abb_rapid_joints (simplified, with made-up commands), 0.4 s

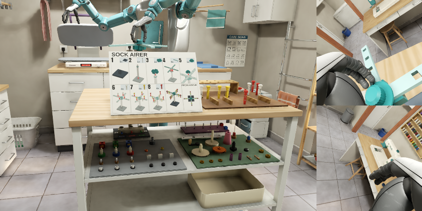R joints 21 68 26 97 70 -99 -3, 389 -551 1312, 0 0 -100, 100 0 0, 96, tips 15 -12 123, 21 106 124, 4 106 125. L joints 123 44 -130 126 59 -47 76, 434 156 1194, 0 0 -100, -94 33 0, 48, tips 15 -15 124, 24 -78 125, 6 -78 125. Torso joints 499. Base. Camera 1560 1115 1208, -78 -56 -27, -59 81 2
T_ROB_R: MoveAbsJ [20.6,68.1,26.3,96.9,70.0,-99.2,-3.0], v10, fine, tool0;
T_ROB_R: g_MoveTo 96.0;
T_ROB_R: Set_thumb [15.0,-12.0,123.1];
T_ROB_R: Set_index [21.2,105.6,124.3];
T_ROB_R: Set_middle [4.0,106.3,125.3];
T_ROB_L: MoveAbsJ [123.2,44.4,-129.9,126.2,59.4,-47.3,75.8], v10, fine, tool0;
T_ROB_L: g_MoveTo 47.8;
T_ROB_L: Set_thumb [15.2,-15.4,124.1];
T_ROB_L: Set_index [23.9,-78.3,125.0];
T_ROB_L: Set_middle [6.1,-78.2,125.1];
Set_torso [499.4];
Set_base [0.0,0.0,0.0];

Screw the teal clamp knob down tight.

T_ROB_R: MoveAbsJ [20.7,68.2,26.2,96.9,70.1,-99.2,-3.0], v10, fine, tool0;
T_ROB_L: MoveAbsJ [114.8,30.1,-117.9,121.8,67.1,-85.2,123.9], v150, fine, tool0;
T_ROB_L: g_MoveTo 47.4;
T_ROB_L: Set_thumb [15.4,-15.5,124.2];
T_ROB_L: Set_index [23.9,-78.5,125.0];
T_ROB_L: Set_middle [6.0,-78.2,125.0];
Set_torso [498.5];
